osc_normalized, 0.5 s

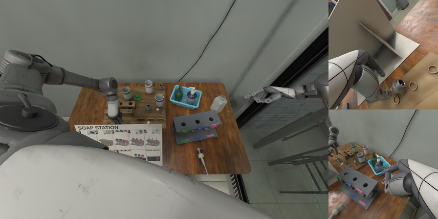R 618 -261 300, -47 33 -82, 68 73 -10, 0, tips 27 85 103, 30 114 134, 5 43 70, -11 40 63. L 375 434 96, 6 -20 -98, 95 32 0, 22, tips 14 -24 134, 16 -77 136, 7 -47 80, -11 -43 71. Base. Head 22 58. Camera 120 26 846, 49 20 -85, 37 -93 0

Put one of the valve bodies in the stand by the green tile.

[0.000, 0.000, 0.000, 0.000, 0.000, 0.000, 1.00, 0.000, 0.000, 0.000, 0.000, 0.000, 0.000, 0.000, 0.000, 0.000, 0.000, 0.000, 0.000, -0.028, 0.077, 0.039, -0.524, -0.182, 0.004, 0.58, 0.000, 0.000, 0.000, 0.000, 0.000, 0.000, 0.000, 0.000, 0.000, 0.000, 0.000, 0.000, 0.000, 0.000, 0.000, 0.000, 0.000]
